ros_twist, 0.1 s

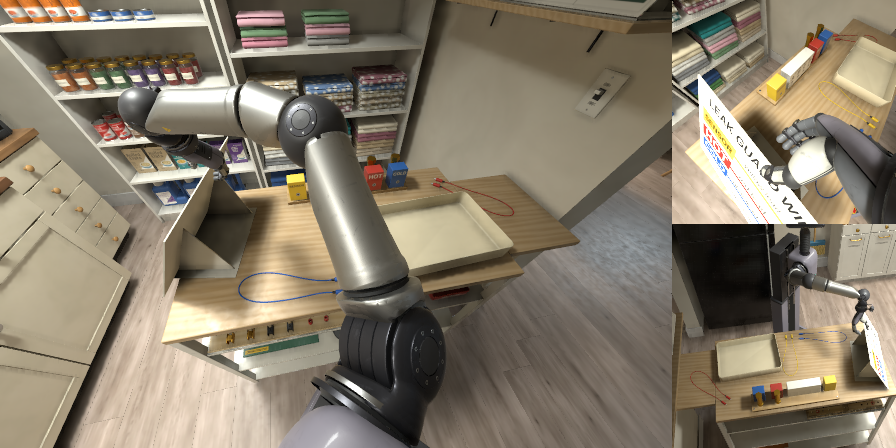R 619 -302 1141, 64 2 -77, -54 -70 -47, 35, tips 13 15 104, 18 63 105, 3 63 105, -11 64 102. Base. Head -58 49. Camera 92 -69 1472, 34 -56 -75, -85 -52 0

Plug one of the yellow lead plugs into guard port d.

twist: {linear: {x: -0.024, y: 0.000, z: 0.029}, angular: {x: 0.00, y: 0.00, z: 0.00}}
gripper: {position: 0.035}
thumb: {thumb_x: 0.000, thumb_y: 0.000, thumb_z: 0.000}
index: {index_x: 0.000, index_y: 0.000, index_z: 0.000}
middle: {middle_x: 0.000, middle_y: 0.000, middle_z: 0.000}
ring: {ring_x: 0.000, ring_y: 0.000, ring_z: 0.000}
cmd_vel: {linear: {x: 0.000, y: 0.000}, angular: {z: 0.00}}
head: {pan: 0.00, tilt: 0.00}
